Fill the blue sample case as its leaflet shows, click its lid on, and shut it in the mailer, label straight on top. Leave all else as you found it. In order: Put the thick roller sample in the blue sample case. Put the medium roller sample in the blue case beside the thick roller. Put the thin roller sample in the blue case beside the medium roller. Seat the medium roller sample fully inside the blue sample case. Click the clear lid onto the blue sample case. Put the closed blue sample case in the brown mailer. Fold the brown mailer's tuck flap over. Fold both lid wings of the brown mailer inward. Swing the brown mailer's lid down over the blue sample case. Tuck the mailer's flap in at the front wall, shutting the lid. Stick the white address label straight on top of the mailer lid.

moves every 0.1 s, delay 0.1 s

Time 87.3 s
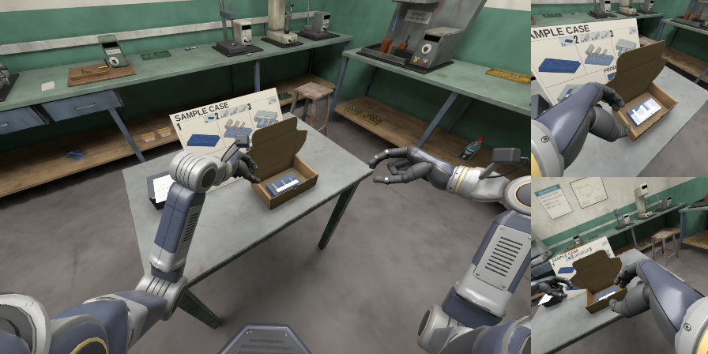C547 R566586336416552515508486599029t515525624i523569625m506569625r490540566l478539559e589624257 L488605352562577515525499403036t515480625i524429626m506430626r490460566l479461560e439627279

R471497501501497500500t501511498i500493499m500495499r500500498l501500499 L456475469509515485500t500493499i500504499m500504499r500500499l500500499
R475497501t499494502i500503501m500502502r500500501l500500501 L459476469509514486500t501483496i499508498m500507498r500500498l500499498
R480497501501499500500 L463477470509513487500t500499500i500499500m500499500r500499500l500500501
R483498500501498500500m500503501 L471481475508510490500r500500501l500500501
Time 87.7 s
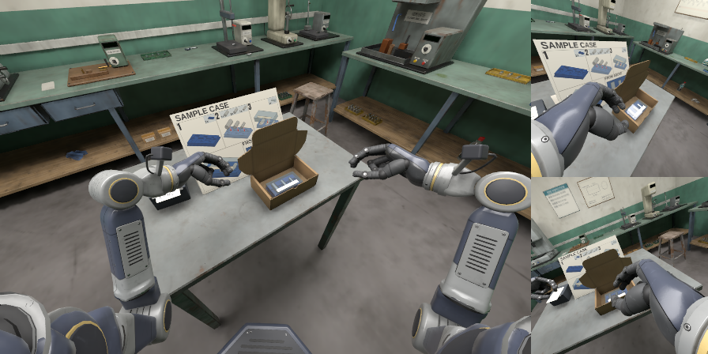C547 R554585337415552512505485599020t515531624i523565625m506567625r490540565l479539559e587625259 L471594338579561510505509401016t516467623i523437624m506436624r490460565l479461558e434632266

R485498500501498500500 L479487482506507492500
R491499500 L489493490503504495500
hold
L500499499500501500500
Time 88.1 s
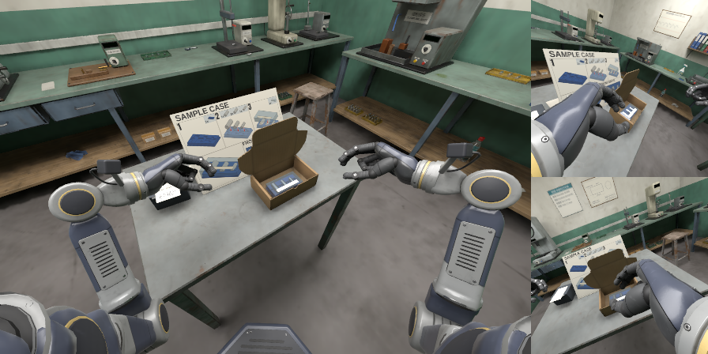C547 R549584337415552511503484599028t515525625i523568625m506568625r490541566l478539560e586626260 L464589332585552507498516401028t515474624i524432625m506432625r490460566l479461560e434633263

L500499499
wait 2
L500500499
L500500500
hold
L500500499
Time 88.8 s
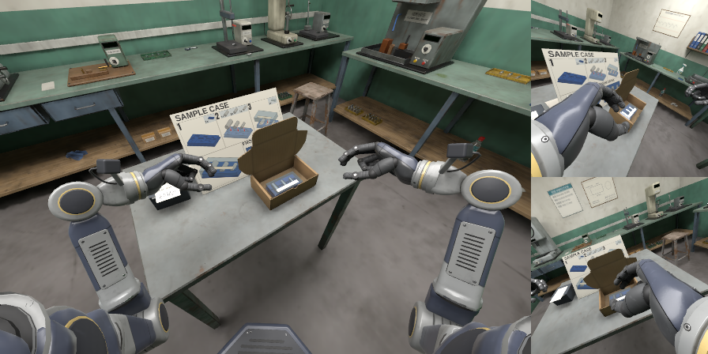C547 R549584337415552511503484599028t515525625i523568625m506568625r490541566l478539560e586626260 L464589332585552506497516401028t515474624i524432625m506432625r490460566l479461560e433633263

hold
hold
B500498502
B502491507
B504482515
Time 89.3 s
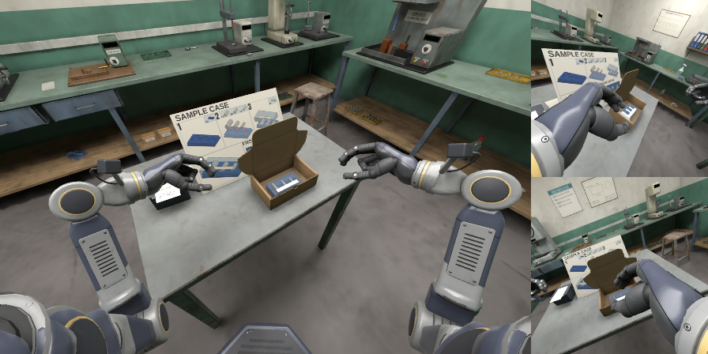C547 R550584337415552511503484599028t515525625i523568625m506568625r490541566l478539560e586626260 L464589332585552506497516401028t515474624i524432625m506432625r490460566l479461560e434633263

B506472524
B509464532
L504499499500500500500 B511456538
B512449544
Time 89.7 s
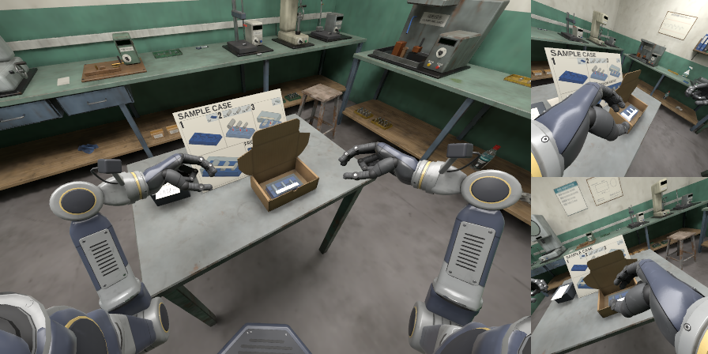C547 R550584337415552511503484599028t515525625i523568625m506568625r490541566l478539560e587626260 L464589332585552506497516401028t515474624i524432625m506432625r490460566l479461560e434633263

B514443549
B516439553
B517436556
B517435558
